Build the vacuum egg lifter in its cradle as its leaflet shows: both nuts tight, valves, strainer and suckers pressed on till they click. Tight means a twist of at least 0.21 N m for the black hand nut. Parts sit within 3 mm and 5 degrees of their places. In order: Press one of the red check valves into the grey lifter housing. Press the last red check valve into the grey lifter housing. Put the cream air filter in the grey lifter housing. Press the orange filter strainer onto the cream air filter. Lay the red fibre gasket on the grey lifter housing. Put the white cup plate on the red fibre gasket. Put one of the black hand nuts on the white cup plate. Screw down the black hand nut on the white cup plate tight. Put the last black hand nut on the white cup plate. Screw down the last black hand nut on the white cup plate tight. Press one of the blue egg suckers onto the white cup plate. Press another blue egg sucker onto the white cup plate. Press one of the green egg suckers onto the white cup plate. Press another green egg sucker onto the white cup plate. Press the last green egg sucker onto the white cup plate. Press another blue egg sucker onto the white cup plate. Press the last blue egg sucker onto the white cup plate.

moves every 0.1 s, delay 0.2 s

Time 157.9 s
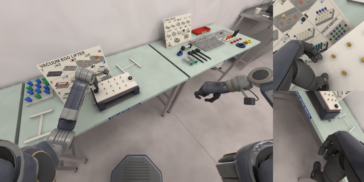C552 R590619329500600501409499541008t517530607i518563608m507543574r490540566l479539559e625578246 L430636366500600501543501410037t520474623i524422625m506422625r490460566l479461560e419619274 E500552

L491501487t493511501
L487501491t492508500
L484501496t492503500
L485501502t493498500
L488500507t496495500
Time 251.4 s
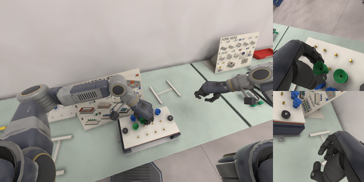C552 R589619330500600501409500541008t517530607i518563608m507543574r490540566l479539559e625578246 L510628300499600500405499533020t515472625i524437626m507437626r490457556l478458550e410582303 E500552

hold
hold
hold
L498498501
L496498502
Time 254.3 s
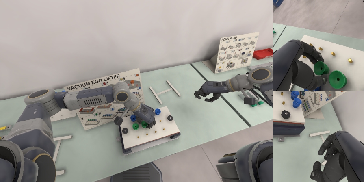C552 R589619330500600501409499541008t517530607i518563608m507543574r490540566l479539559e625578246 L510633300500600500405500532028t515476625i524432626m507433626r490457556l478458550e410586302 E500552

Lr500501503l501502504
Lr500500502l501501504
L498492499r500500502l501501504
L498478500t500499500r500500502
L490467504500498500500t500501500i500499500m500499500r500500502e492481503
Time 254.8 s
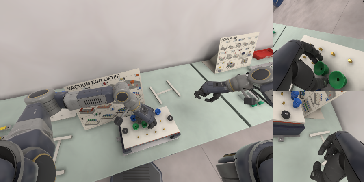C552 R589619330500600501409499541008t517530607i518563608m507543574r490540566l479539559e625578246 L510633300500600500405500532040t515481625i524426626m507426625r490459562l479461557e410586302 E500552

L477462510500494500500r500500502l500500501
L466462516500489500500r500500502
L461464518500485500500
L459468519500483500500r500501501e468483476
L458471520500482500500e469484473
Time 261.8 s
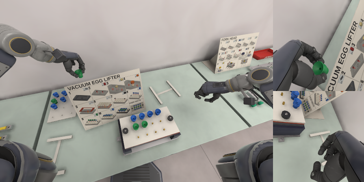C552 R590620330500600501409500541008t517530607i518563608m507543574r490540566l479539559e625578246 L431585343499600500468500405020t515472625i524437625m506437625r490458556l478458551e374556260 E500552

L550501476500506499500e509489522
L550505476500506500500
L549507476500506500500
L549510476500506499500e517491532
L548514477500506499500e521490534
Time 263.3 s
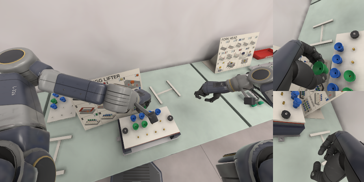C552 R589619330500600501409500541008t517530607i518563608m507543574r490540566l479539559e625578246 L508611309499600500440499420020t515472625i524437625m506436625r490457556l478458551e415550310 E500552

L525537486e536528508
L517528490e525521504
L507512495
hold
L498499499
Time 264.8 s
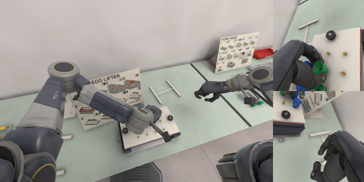C552 R589619330500600501409499541008t517530607i518563608m507543574r490540566l479539559e625578246 L521633303500600500437500422020t515472625i524437625m506436625r490457556l478458551e435565317 E500552

hold
hold
hold
L499500499
L499498499
hold
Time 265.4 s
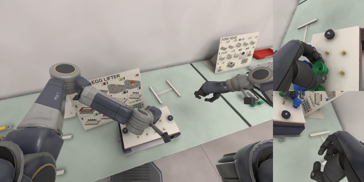C552 R589619330500600501409499541008t517530607i518563608m507543574r490540566l479539559e625578246 L522634303500600500437500422020t515472625i524437625m506437625r490457556l478458551e435567317 E500552

hold
Lt500484495i499508498m500506498
Lt500495499i500503500m500502500
Lt500501500i500499500m500499500
Lt500502500i499498500m500498500
L499499499t500503500i499497500m500497500
Lt500504500i500496500m500496500
Lt500507500i500491500m500492500r500502503l501502502
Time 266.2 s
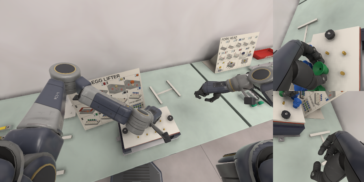C552 R589619330500600501409499541008t517530607i518563608m507543574r490540566l479539559e625578246 L522634303500600500437500422025t515474625i524435626m506435625r490457556l478458551e435567316 E500552

Lt500505500r500501503l500501503
Lr500502507l500502506
Lr500500504l500500504
Lr500500502
Lr500500502l501500502
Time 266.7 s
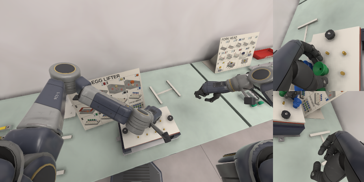C552 R589619330500600501409499541008t517530607i518563608m507543574r490540566l479539559e625578246 L522634303500600500437500422039t514481625i524426626m506426625r490459562l478460556e435567316 E500552

L498497499
L498485499r500500502e499488501
L496471500t500501500i500499500m500498500r500500502l500500501e496478501
L485462503500499500500
L473459506500498500500r500501501l500501501
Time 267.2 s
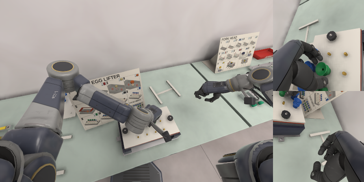C552 R589619330500600501409499541008t517530607i518563608m507543574r490540566l479539559e625578246 L521629303500600500437500422040t515481625i524426626m506426625r490459564l479460558e435565317 E500552

L463461509500497500500e455472487
L458465510500497500500
L455469511500496500500
L454471512500496500500
L453473512500496500500
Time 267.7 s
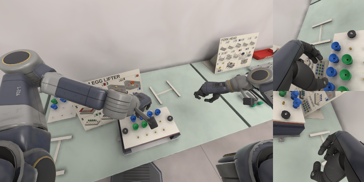C552 R589620330500600501409499541008t517530607i518563608m507543574r490540566l479539559e625578246 L504610308500600500441500419042t514482625i524425626m506424625r490460566l478461560e416552311 E500552

L452476512500496501500e450491453
L451478513500495501500e454495449
L450479513500495500500e459501445
L449482513500496500500
L448485513500496500500
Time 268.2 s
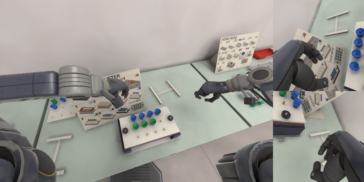C552 R590619330500600501409499541008t517530607i518563608m507543574r490540566l479539559e625578246 L478595315500600501448500414042t514482625i524425626m506424625r490460566l478461560e388546287 E500552

L448486514500495500500
L448488514500495500500e486513456
L447491514500496501500e490511460
L447493514500496501500e494512467
L447496514500496500500e497513473
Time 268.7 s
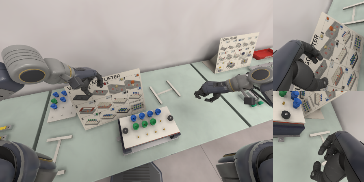C552 R590619330500600501409499541008t517530607i518563608m507543574r490540566l479539559e625578246 L450588323500600501456501410042t514482625i524425626m506424625r490460566l478461560e374552259 E500552

L447499514500496500500e498512477
L446502514500496501500e499512482
L447504513500496501500e500512487
L448507514500495500500e501510492
L448511513500495500500e501510494
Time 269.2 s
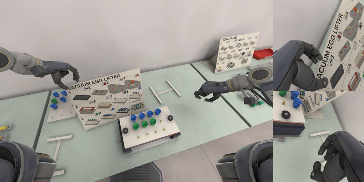C552 R590619330500600501409500541008t517530607i518563608m507543574r490540566l479539559e625578246 L421587331500600500463500407042t514482625i524425626m506424625r490460566l478461560e373559244 E500552

L449515513500496501500e501510497
L450519513500496501500e501512500
L452522513501495501500e501512501
L454526512501495500500e502515505
L456528511500496500500e502514506
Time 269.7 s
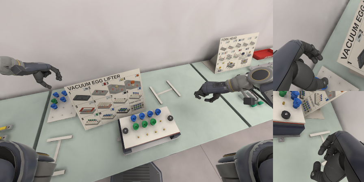C552 R590619330500600501409500541008t517530607i518563608m507543574r490540566l479539559e625578246 L393595338500600500470500405042t514482625i524425626m506424625r490460566l478461560e373566241 E500552

L459532511500496501500e503515507
L461536510500495501500e503515510
L463538510501495501500e504516510
L467541509501496501500e505518512
L469543508500496501500e506518514
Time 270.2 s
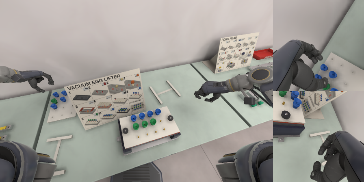C552 R590619330500600501409500541008t517530607i518563608m507543574r490540566l479539559e625578246 L370613344500600500479500402042t514482625i524425626m506424625r490460566l478461560e374574244 E500552

L471545507500496500500e507517516
L474545507e508516518
L478544506501499501500
L482539505
L490523502
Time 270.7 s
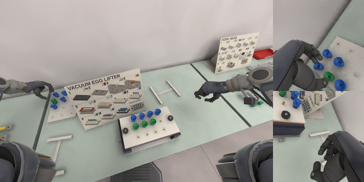C552 R590619330500600501409500541008t517530607i518563608m507543574r490540566l479539559e625578246 L354638349501600500484500401042t514482625i524425626m506424625r490460566l478461560e378583252 E500552

L497507500
hold
hold
hold
hold
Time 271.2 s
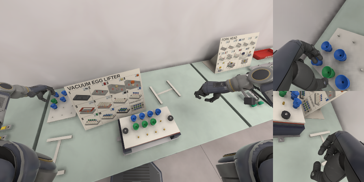C552 R590619330500600501409500541008t517530607i518563608m507543574r490540566l479539559e625578246 L350646350500600500484500401042t514482625i524425626m506424625r490460566l478461560e380587258 E500552

L499510499
L497520499
L499525499
L500524499t501494500i500506500m500504500
L500515499t501487500i500514500m500512500
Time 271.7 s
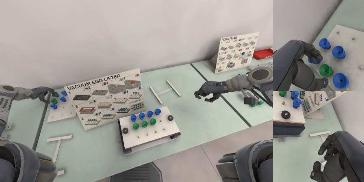C552 R590619330500600501409500541008t517530607i518563608m507543574r490540566l479539559e625578246 L349652350500600500484500401042t514482625i524425626m506424625r490460566l478461560e381589259 E500552

L501506499t500487500i500514500m500512500
Lt500495500i500508500m500511500
Lt500500499i500502499m500503500
L500500499t501490497i499507498m500502498l501500499
Lt502482495i498509497m500504497r500500497l501500497
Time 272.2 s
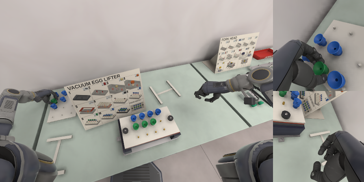C552 R590619330500600501409500541008t517530607i518563608m507543574r490540566l479539559e625578246 L349658350500600500484500401023t515474625i524436627m506436626r490460566l478461560e383592261 E500552

L500496499m500505497
L501483499i498509497r500500497l501500497e494491495
L502467499m500506498r500500497l501499497
L504455497t503483495i499510497
L507448496500502500500r500500497l500500498
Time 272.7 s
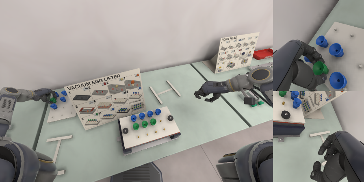C552 R590619330500600501409500541008t517530607i518563608m507543574r490540566l479539559e625578246 L349653350500600500485500401021t514472624i524437626m506436625r490460562l479461556e383590260 E500552

L513446496500503500500r500499497l500500498e489478488
L517447496500504499500t503481494i498511496m499507497l500500498e490476488
L522450494500504499500t504480494i497512496m499508497r500499498l500499498
L526452492500504500500t504479493m499509496r500499498
L531455491500504500500l500499499
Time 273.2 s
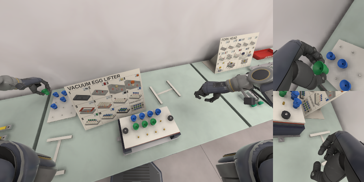C552 R590619330500600501409500541008t517530607i518563608m507543574r490540566l479539559e625578246 L355626348499600501480500402020t514471624i525437626m506436625r490459558l479460553e377580252 E500552

L535458490500504499500m500508497r500499499l500499499e495482490
L538462490499504499500e496482490
L541465489499504500500e497484492
L544469488500504500500t503480494i498513496r499499499l500499500e498487493
L546472488500504499500e498487494
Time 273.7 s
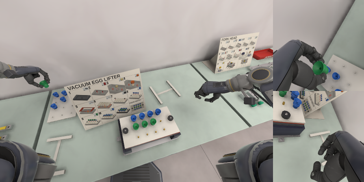C552 R590619330500600501409500541008t517530607i518563608m507543574r490540566l479539559e625578246 L374603344499600500473500404020t515471624i524437626m506436625r490458556l478459551e374571245 E500552

L548475487500504499500e498486496
L549478487500504499500
L550481487500504499500
L551484486500504500500e500487506
L551488486500504500500e500485507
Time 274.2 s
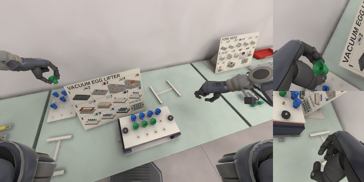C552 R590619330500600501409500541008t517530607i518563608m507543574r490540566l479539559e625577246 L400589338500600501466500406020t515471624i524437626m506436625r490457556l478458551e373563242 E500552

L552490486500504499500e500487511
L553493486500504499500e501490516
L553495486500504500500e501489519
L553498486500504500500e502486522
L553500486500504499500e504485526
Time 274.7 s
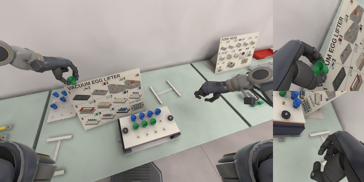C552 R590619330500600501409500541008t517530607i518563608m507543574r490540566l479539559e625578246 L428584331499600501459500409020t515471624i524437626m506436625r490457556l478458551e373556247 E500552

L552503486499504499500e507483531
L552505486499504500500
L552507486500504500500
L552509486501504499500e519499548
L552511486500504499500e524501552
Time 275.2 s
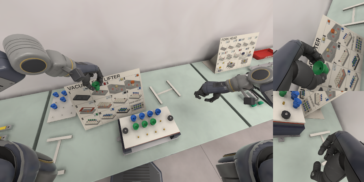C552 R590619330500600501409500541008t517530607i518563608m507543574r490540566l479539559e625578246 L457585324499600500452499412020t515471624i524437626m506436625r490457556l478458551e376548262 E500552

L551513486500504499500
L550516486500504500500
L549518486500504500500
L548520486500504499500e545496542
L547523486500504499500
